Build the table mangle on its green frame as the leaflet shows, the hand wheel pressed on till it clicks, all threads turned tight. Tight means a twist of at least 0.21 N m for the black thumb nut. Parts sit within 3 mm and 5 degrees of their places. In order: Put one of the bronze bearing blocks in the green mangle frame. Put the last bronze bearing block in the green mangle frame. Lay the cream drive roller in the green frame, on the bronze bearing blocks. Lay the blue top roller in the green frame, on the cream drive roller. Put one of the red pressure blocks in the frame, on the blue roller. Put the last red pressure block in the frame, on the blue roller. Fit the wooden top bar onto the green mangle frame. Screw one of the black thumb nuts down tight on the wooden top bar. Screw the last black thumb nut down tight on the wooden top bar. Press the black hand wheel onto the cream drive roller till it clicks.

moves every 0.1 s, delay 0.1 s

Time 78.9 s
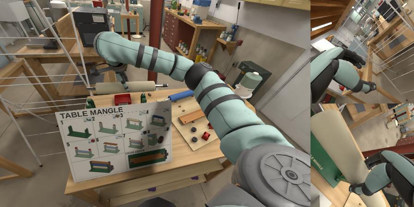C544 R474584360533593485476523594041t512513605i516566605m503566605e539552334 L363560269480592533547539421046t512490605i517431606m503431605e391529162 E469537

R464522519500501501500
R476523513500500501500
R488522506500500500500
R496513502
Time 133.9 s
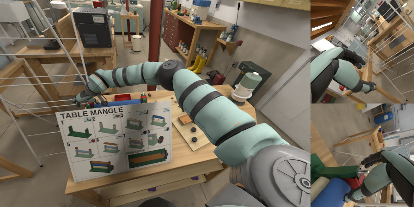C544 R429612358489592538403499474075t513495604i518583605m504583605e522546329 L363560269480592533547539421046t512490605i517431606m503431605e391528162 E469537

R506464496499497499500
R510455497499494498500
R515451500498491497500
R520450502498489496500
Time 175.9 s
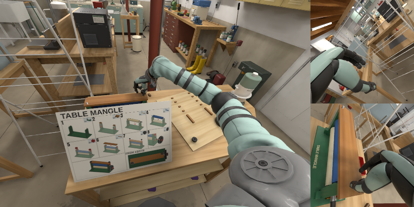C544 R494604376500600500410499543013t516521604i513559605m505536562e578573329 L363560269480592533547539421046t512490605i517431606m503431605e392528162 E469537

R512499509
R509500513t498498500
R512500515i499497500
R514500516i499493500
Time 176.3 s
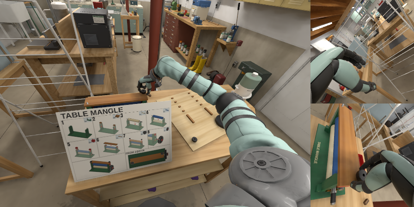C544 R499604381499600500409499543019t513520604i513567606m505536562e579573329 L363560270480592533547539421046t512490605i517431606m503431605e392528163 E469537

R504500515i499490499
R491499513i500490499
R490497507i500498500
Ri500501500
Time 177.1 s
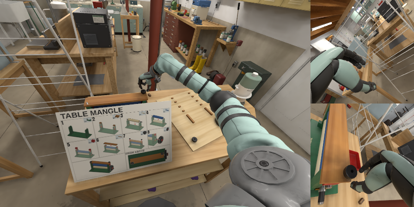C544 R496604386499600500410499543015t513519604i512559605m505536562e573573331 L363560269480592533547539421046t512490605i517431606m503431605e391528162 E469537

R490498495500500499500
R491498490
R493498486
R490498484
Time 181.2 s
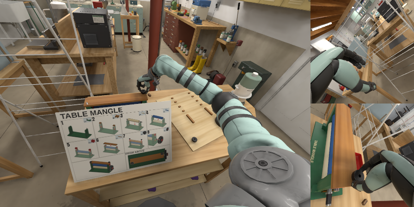C544 R495604381500600500410500543011t513523604i517556605m505536560e575573330 L363560269480592533547539421046t512490605i517431606m503431605e391528162 E469537

Rm500500497
hold
Rm500500497
hold
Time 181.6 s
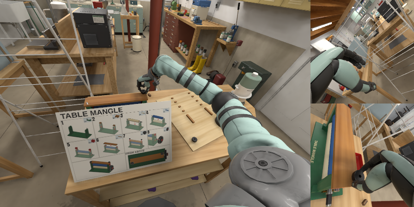C544 R495604381500600500410500543011t512522604i512556605m505536556e575573330 L363560269480592533547539421046t512490605i517431606m503431605e391528162 E469537

hold
Rm500500498
hold
R502498500
hold
Rm500501499
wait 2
R501498500500508500500
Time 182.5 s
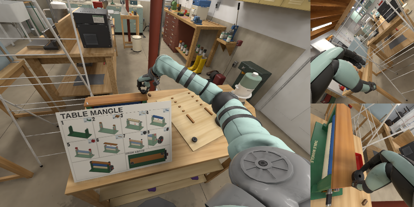C544 R496604381500600500410500543011t512523604i512556605m505537553e575573330 L363560269480592533547539421046t512490605i517431606m503431605e391528162 E469537

R501498500500517500500
R502498499501522501500
R502498500501524501500
R502498500500525500500
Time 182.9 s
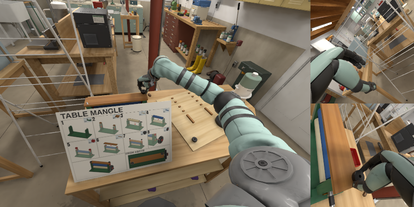C544 R495604381500600500426500567011t509523604i512556605m505537553e577572330 L363560269480592533547539421046t512490605i517431606m503431605e391528162 E469537

R502498500500526500500
R502498500500525500500
R501498499500523500500t509528489m500501500
R501498499500522500500
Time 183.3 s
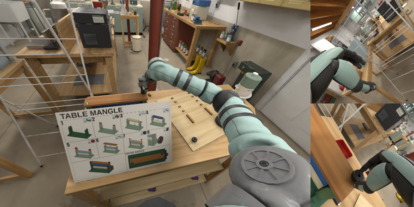C544 R496604381500600500455500589010t507523604i512555605m505537553e574571330 L363560269480592533547539421046t512490605i517431606m503431605e391528162 E469537

R501498498501521500500
R501498498501518500500t513528489i505475489
R501497499500515500500
R500497498500509500500
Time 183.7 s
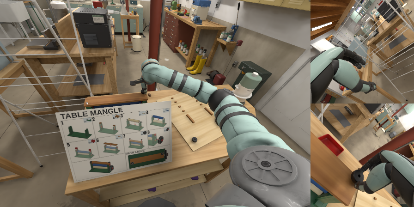C544 R496604381500600501481500598009t507524604i513554605m505538553e570571331 L363560269480592533547539421046t512490605i517431606m503431605e391528162 E469537

hold
hold
hold
R499498498t513527489
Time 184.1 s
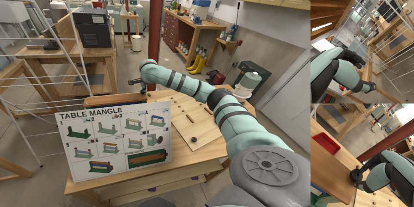C544 R496604381500600501484499599009t508525604i513554605m505538553e569571332 L363560269480592533547539421046t512490605i517431606m503431605e391528162 E469537

hold
R498498498500500500500
hold
Rt508517495i502485495
Rt501503499i500497499
Rt500499500i500501500
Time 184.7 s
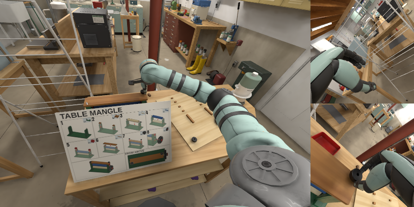C544 R496604381500600501484499599010t508524604i513555605m505538553e569571332 L363560269480592533547539421046t512490605i517431606m503431605e391528162 E469537

Rt501499500i500501500
Rt501499500i500501500
Rt502499500i500502500
Rt502498500i500502500
Rt502498500i500502500
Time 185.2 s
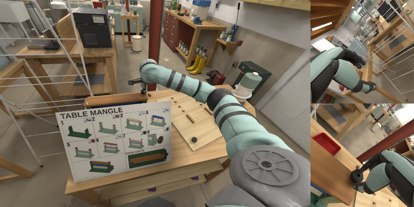C544 R496604381500600501484499599014t507521604i512558605m505538553e570571332 L363560269480592533547539421046t512490605i517431606m503431605e391528162 E469537

hold
Rt501498500i501500500m500499502
Rt502498500i500499500m500499504
Rt503499500i500500501m500500505
Ri500501500m500500505
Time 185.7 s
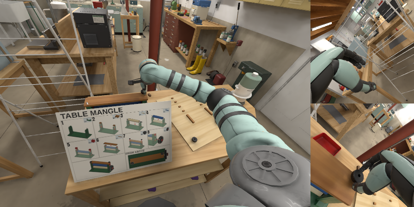C544 R496604381500600501484499599017t510518604i512559605m505537556e570571332 L363560269480592533547539421046t512490605i517431606m503431605e391528162 E469537

Ri500501500m500500502
Rt501500501m500500502
Rm500500502
Rt501501500i500499500m500499504
R496498496499497500500t501501500
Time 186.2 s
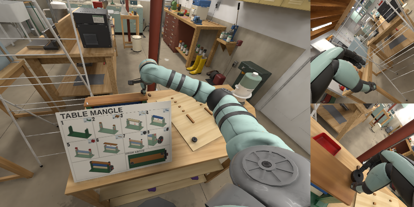C544 R496604381500600501484499599018t512518605i513560605m505537561e570571332 L363560269480592533547539421046t512490605i517431606m503431605e391528162 E469537

R489497491499493501500
R496497491499491501500
R510498494500491500500
R519499497500491500500
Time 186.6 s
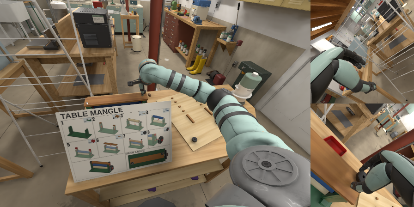C544 R495604378500600500472500596018t513519604i513564606m505536563e572571331 L363560269480592533547539421046t512490605i517431606m503431605e392528162 E469537

R523499499500491500500i499494499
R517499508500491500500i499490499
R506499518500492500500i500486499
R494498517500492500500
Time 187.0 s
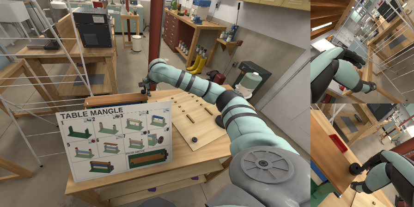C544 R500604382500600500459500591016t513519605i513559605m505536563e576571330 L363560269480592533547539421046t512490605i517431606m503431605e391528162 E469537

R486499510500491500500i500499500
R484499500500491500500i500503500
R485498492500491500500
R484498490500491501500t505504500
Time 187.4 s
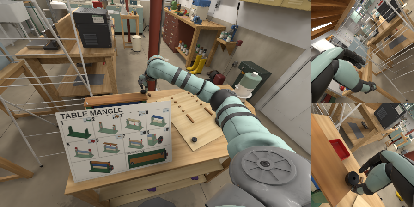C544 R493604383501600500445501583020t503515604i513559605m505536563e572571331 L363560269480592533547539421046t512490605i517431606m503431605e390528162 E469537

R481498490500491501500t510506500
R487498484500492501500t514508500
R499498479500492501500t517514500
R511498484500491500500t508509499
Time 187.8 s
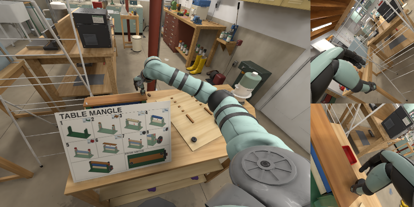C544 R491604377500600500434500575014t516521604i513559605m505536563e573572331 L363560270480592533547539421046t512490605i517431606m503431605e391528163 E469537

R517498493500491500500t500501500
R518499503500491500500t497498500
R515499510500491500500t496497500
R515500512500492500500
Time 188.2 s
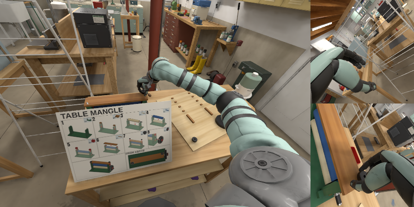C544 R497603379500600500424500565018t514520604i514564606m505536563e579572329 L363560269480592533547539421046t512490605i517431606m503431605e391528163 E469537

R518500513500492500500i499496500
R511500516500492500500i498492500
R497500515500492500500i499488499
R490498505500492500500t500500501i499492499
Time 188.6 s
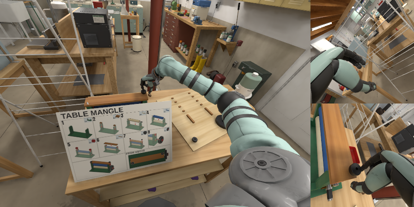C544 R497604384499600499416500554015t513519604i513558605m505536563e576572329 L363560269480592533547539421046t512490605i517431606m503431605e390528162 E469537

R491498493500492499500i500499500
R493498489500491500500i500502500
R495498490500491500500
R498498494500494500500
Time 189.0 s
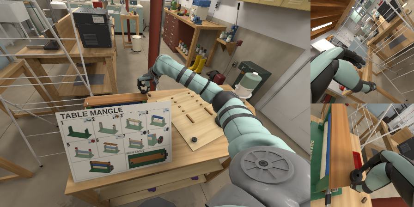C544 R495604381500600499410500544016t513519605i513558605m505536563e575573330 L363560269480592533547539421046t512490605i517431606m503431605e391528162 E469537

Ri500501500
hold
hold
R502499500t500504499i500499500
R503499500t500502499i500495500
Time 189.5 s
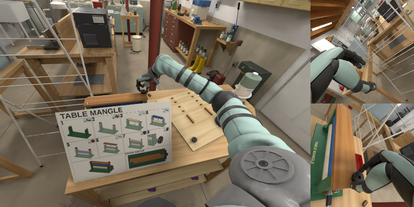C544 R495604381500600499409500542016t513519605i513559605m505536563e575573330 L363560269480592533547539421046t512490605i517431606m503431605e391528162 E469537

hold
Rt500501500i500499500
Rt500512498i501489497m500500498
Rt501523493i503479492m500500497
Rt503529489i505472488
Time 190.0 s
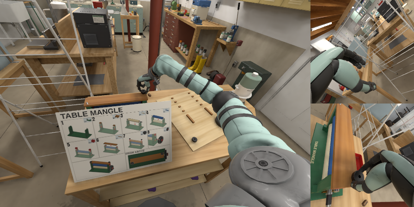C544 R495604381500600499409500542011t514523604i512556605m506536560e575573330 L363560269480592533547539421046t512490605i517431606m503431605e391528162 E469537

R501498500i505473488m500500497
Rt502529489i505472488m500500497
hold
Rm500500497
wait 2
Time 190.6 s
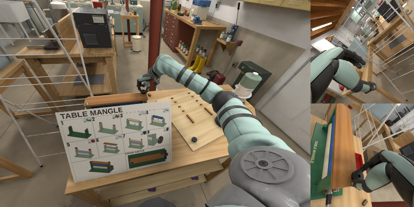C544 R495604381500600499409500542011t514523605i513556605m506536556e575573330 L363560269480592533547539421046t512490605i517431606m503431605e391528162 E469537

Rt501528488m500500498
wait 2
R500498499500508500500m500501498
R500498499500516500500
R501498499500521500500
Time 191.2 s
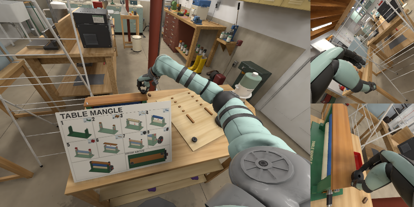C544 R495604381500600499415500553011t513523604i514556605m506537553e576572330 L363560269480592533547539421046t512490605i517431606m503431605e391528162 E469537

R501498499500524500500
R501498500501525500500
R501498500501525500500
R502498500500524500500t509529488
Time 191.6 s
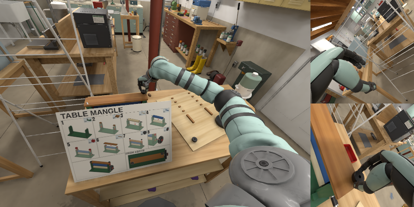C544 R495604381500600500444500583010t505523603i515555605m506537553e576571330 L363560269480592533547539421046t512490605i517431606m503431605e391528162 E469537

R502498501500523500500
R503498501500522500500t514528489i502474488
R503498500500521500500t517529488
R503498500500518499500
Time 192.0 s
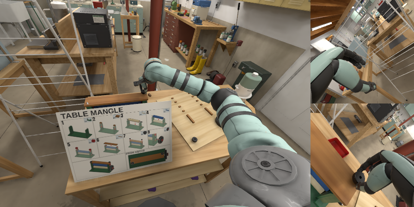C544 R495604381499600500472500596009t503524603i515554605m506537553e573570331 L363560269480592533547539421046t512490605i517431606m503431605e392528162 E469537

R504498500500515499500t519529488
R504498500500509500500
Rt520530488
Rt521530487
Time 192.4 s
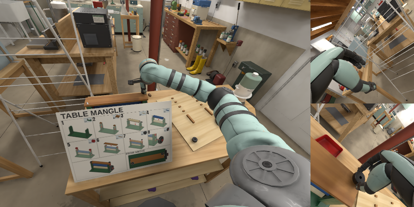C544 R495604381499600500482500598010t503524603i515554605m506537553e571570332 L363560269480592533547539421046t512490605i517431606m503431605e392528162 E469537

hold
Rt516524492i501480492
Rt506508499i499493498
R504497500499502499500t500499500i500501500
R503496499t500499500i500501500
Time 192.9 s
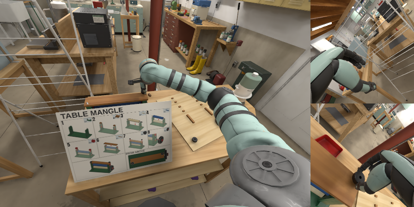C544 R495604381499600500482500598011t503523603i515555605m506537553e570570332 L363560269480592533547539421046t512490605i517431606m503431605e392528162 E469537

R503496499t500498500i500501500
R502497499500500500500t500498500i500501500
R501496499t501493500i500504500m500500501
R501486499500499500500t505489501i499512500m500499505
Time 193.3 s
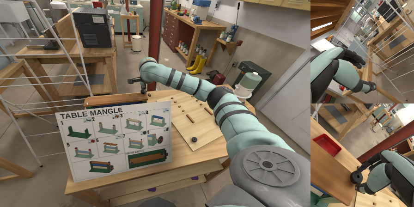C544 R495603381500600500483500599014t503521603i515558606m506537553e570569332 L363560269480592533547539421046t512490605i517431606m503431605e391528162 E469537

R503476498500498500500t507491501i498512500m500498506
R509476493500492500500t507494501i498507500m500499506
R515481489500486500500t505498500i498501499m500500505
R521488487499481500500i499498500
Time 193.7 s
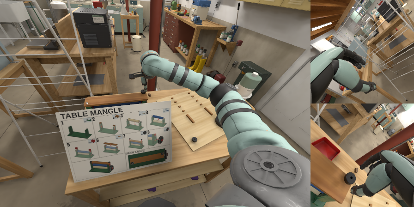C544 R498594379500600500474500597029t510511605i513569606m506536559e575565332 L363560269480592533547539421046t512490605i517431606m503431605e391528162 E469537

R525495485499478500500t502500500
R526498483500476500500
R526499483500476500500
R526499483499476500500m500500501e531498483
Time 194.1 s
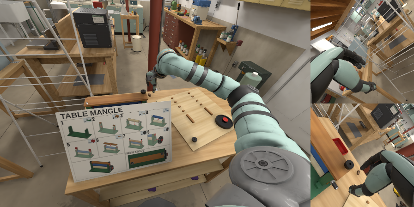C544 R508592372500600500443500582028t512511604i513567606m506536562e591563325 L363560269480592533547539421046t512490605i517431606m503431605e391528162 E469537

R525499483499476500500e527498483
R522499485499479500500
R519499487499482500500
R515499490499486500500
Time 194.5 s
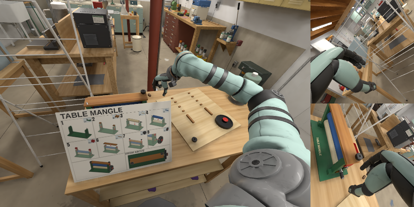C544 R519593365500600500418500557028t512511604i513567606m506536562e602561318 L363560270480592533547539421046t512490605i517431606m503431605e391528163 E469537

R511498493499490500500
R506499496500495500500
hold
hold
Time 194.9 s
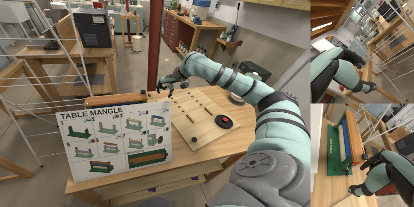C544 R521593364500600499413500549028t512511604i513567606m506536562e604560316 L363560270480592533547539421046t512490605i517431606m503431605e391528163 E469537

hold
B501501495
B504506483
B509511466
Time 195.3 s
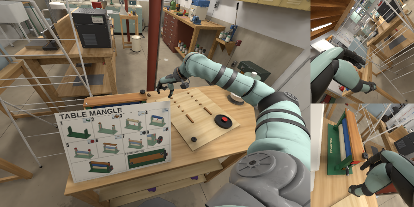C544 R521593364500600499413500549028t512511604i513567606m506536562e603560317 L363560270480592533547539421046t512490605i517431606m503431605e390528163 E469537

B514516452
B517519442
B517521438
B517520440
